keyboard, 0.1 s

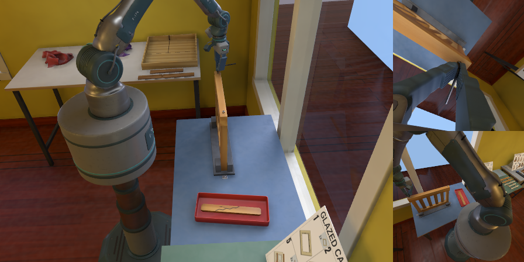R 69 757 1389, 0 100 0, -32 0 95, 4. Camera 1119, -4 64 77, 100 6 0

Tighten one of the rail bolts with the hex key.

> s2 e11 x4
